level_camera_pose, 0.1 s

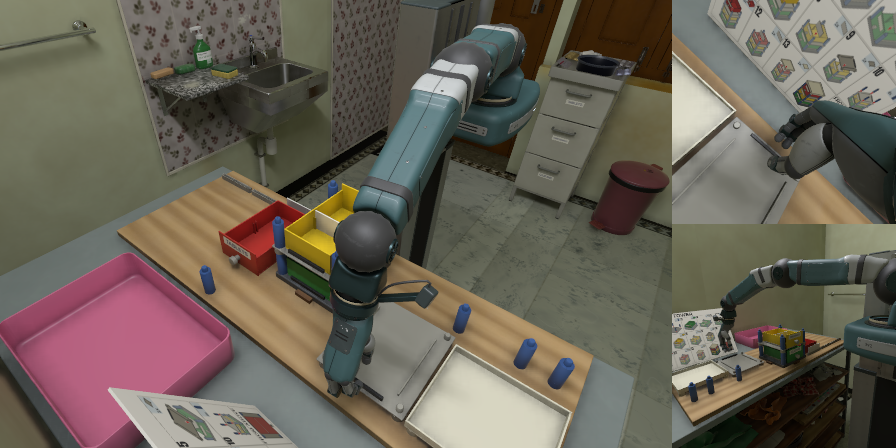R 45 564 344, 25 92 30, -53 39 -76, 23, tips 15 28 124, 23 66 126, 6 65 125. Base. Camera 1486, 1 63 78, 100 -2 0
R511641336525592530447539424023t500500500i500500500m500500500 B500500500

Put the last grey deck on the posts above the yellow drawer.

R511645336
